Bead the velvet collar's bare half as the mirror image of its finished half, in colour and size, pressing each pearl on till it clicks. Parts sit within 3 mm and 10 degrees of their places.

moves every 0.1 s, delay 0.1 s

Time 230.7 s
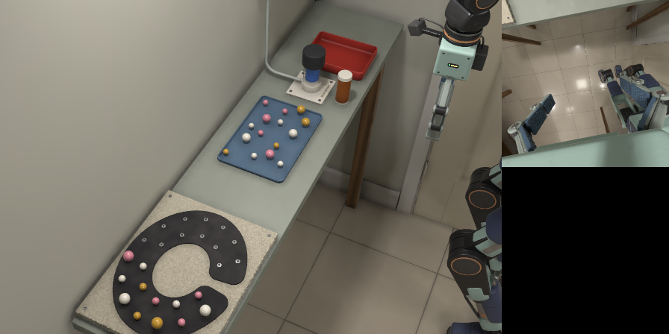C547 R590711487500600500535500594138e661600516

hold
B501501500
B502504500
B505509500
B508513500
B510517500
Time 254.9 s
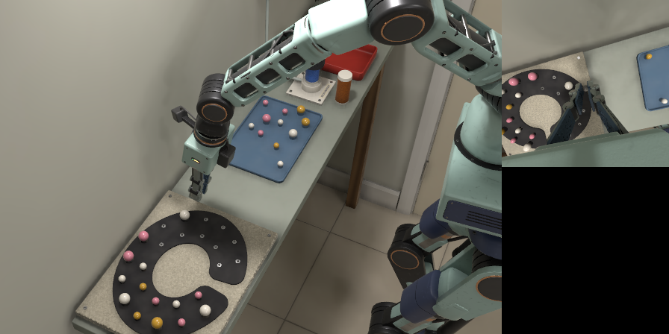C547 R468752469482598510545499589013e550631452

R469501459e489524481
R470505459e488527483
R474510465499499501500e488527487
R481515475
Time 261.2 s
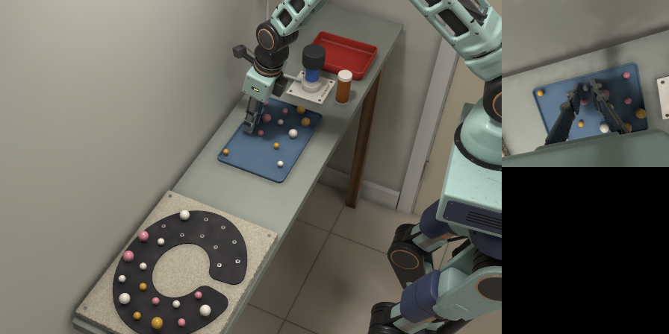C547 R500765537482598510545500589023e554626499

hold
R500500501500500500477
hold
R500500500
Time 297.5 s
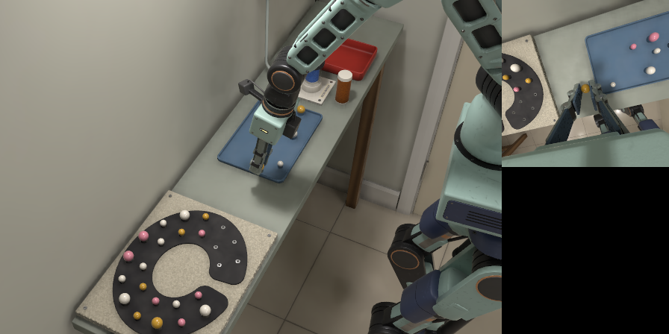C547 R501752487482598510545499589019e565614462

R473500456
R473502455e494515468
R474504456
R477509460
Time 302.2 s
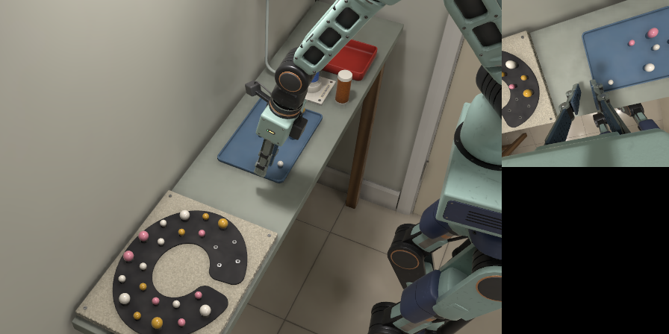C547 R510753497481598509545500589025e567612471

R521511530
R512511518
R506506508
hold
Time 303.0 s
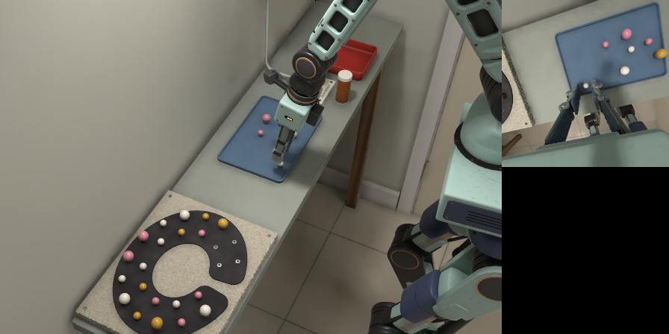C547 R516758506481598509545500589025e565613480

R500519500
R500514500
R500508500
hold
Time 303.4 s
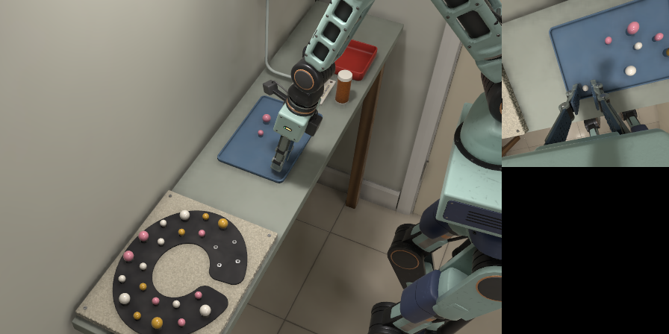C547 R516765506482598509545500589025e561616483

hold
hold
R500500500500500500475
hold
hold
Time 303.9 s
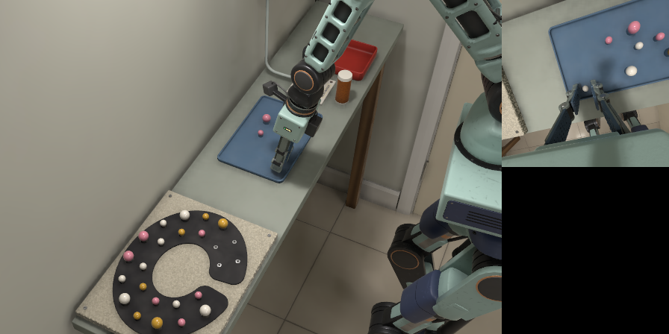C547 R516765506482598509545500589020e561616483

hold
hold
hold
R500493500
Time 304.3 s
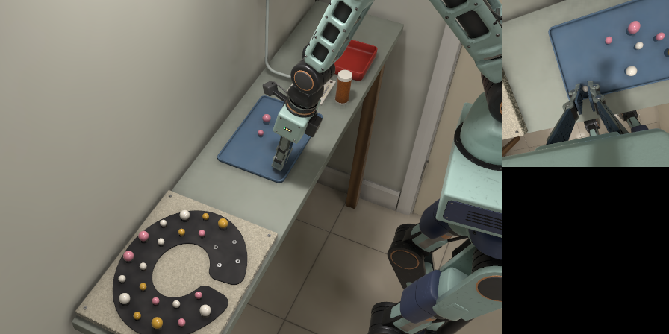C547 R516765506482598509545500589013e561616483

R500481500
R496474492
R487473478
R479481466
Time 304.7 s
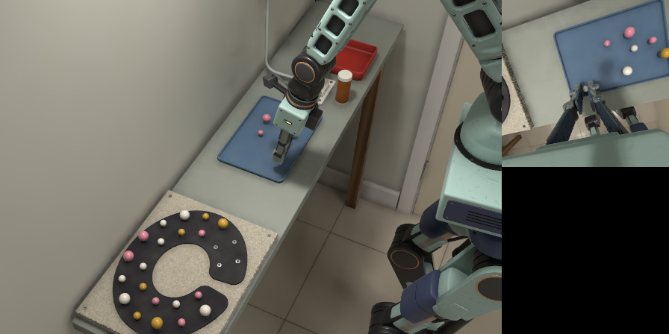C547 R515757504481598509545501589013e567611476

R475490458
R474497457
R473499456e494511464
R473500455
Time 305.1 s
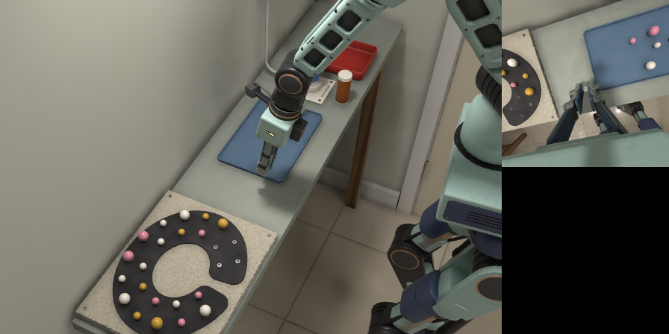C547 R504752486482598509545500589013e566614460

R473501454
R474501456
R474500456
R474501456
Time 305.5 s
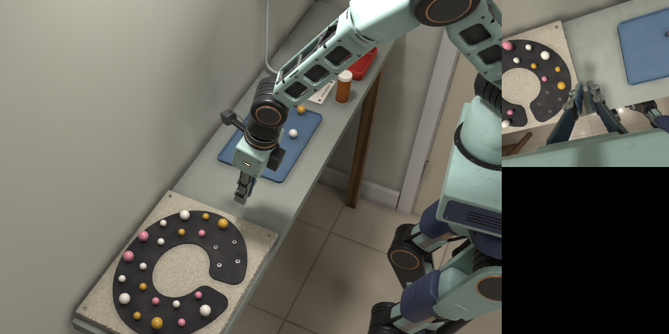C547 R492753467482598510545499589013e563621447

R474504456
R478510462
R484516473
R491514486
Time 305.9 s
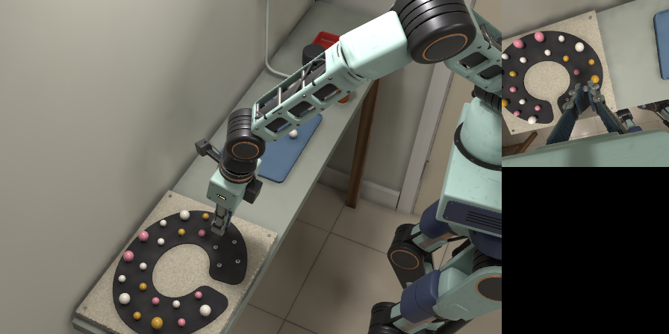C547 R482757448482598510545499589013e559629437

R497507495
hold
hold
hold
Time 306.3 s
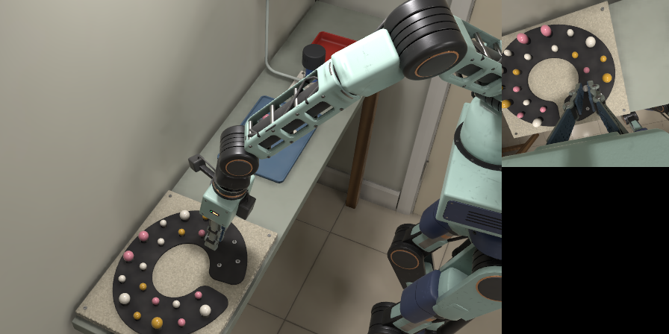C547 R481758447482598509545500589013e558631437

R499501500
R499503500
R500505500
R500506500
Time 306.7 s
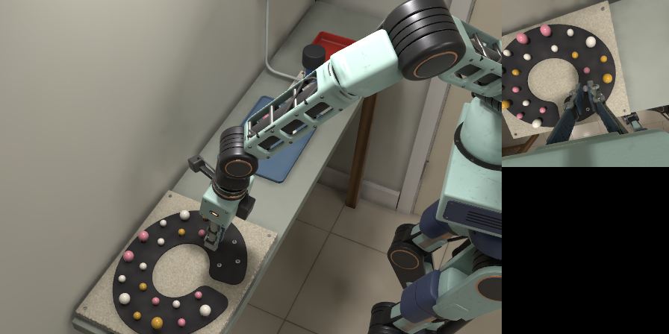C547 R481760447482598509545500589013e558631437

R500504500
R500502500
hold
hold
R500509500
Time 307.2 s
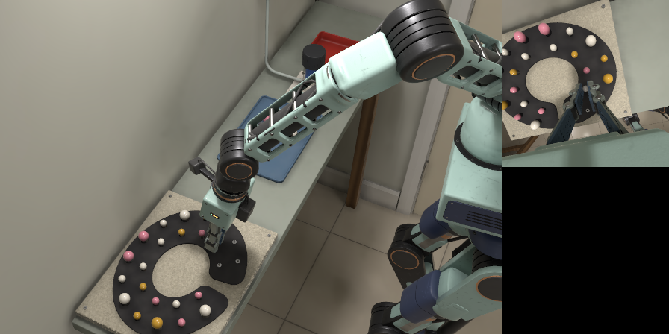C547 R481760447482598509545500589013e557632437

R500516500
R500517500
hold
hold
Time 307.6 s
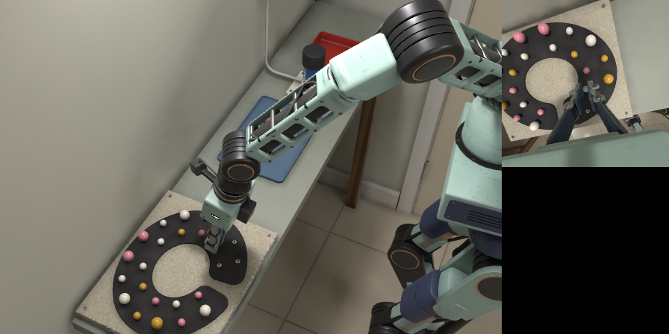C547 R481761447481598509545500589012e557633437

R501506500
R500500500
R500498500
hold
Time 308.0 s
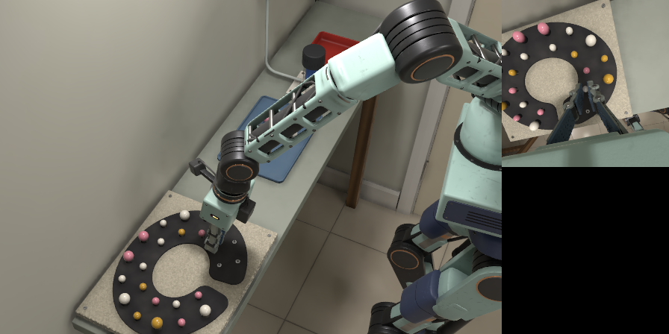C547 R480761447482598509545500589012e557632437

hold
R500498500500500500510
hold
hold
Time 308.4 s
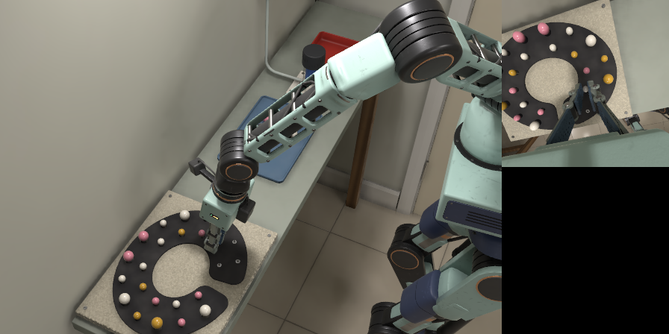C547 R480761447482598509545500589023e557632437

hold
R501494502
R503483505
R507478517
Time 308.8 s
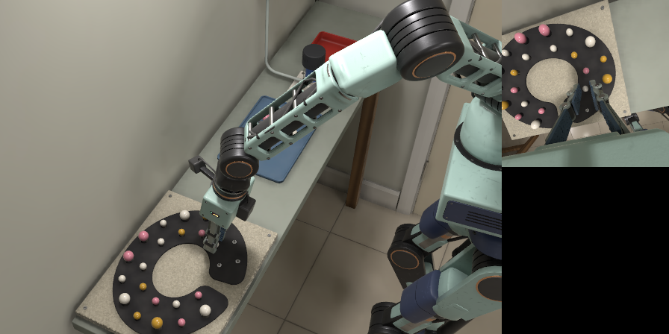C547 R481757448482598509545500589023e559630438

R513482533
R517489546
R518495550e504484526
R519499551
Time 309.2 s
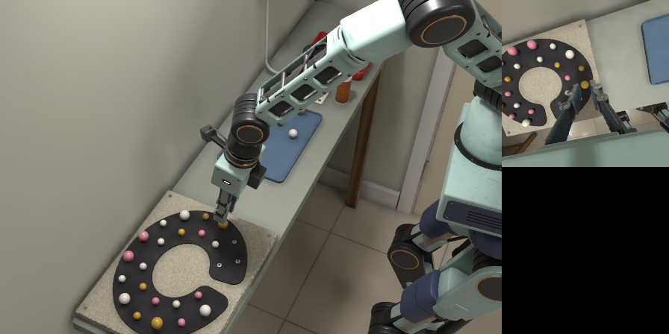C547 R488752465481598509545500589023e562621448

R520500551
R520500550
R519500551
R519500550
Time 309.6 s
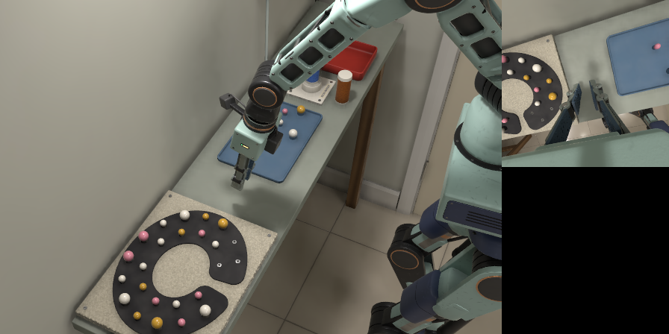C547 R496752487481598509545500589023e562616462

R519500550
R520500550
R519500550
R519501551
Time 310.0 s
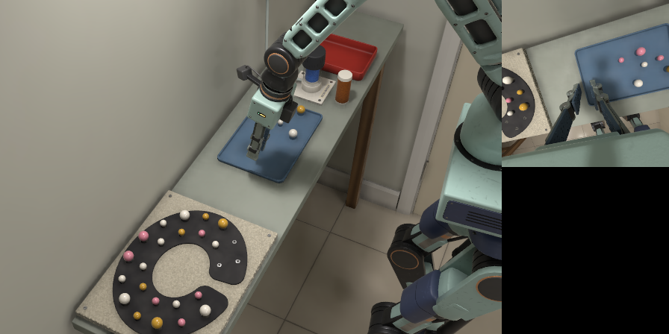C547 R505752512481598509545500589023e564614477

R519501550
R519500549
R519500549
R519501550e505502529
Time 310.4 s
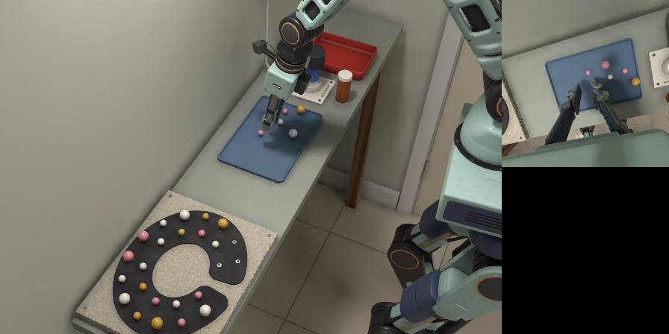C547 R513752530481598509545500589023e567613492

R519503550
R517508544
R513514532
R507513518
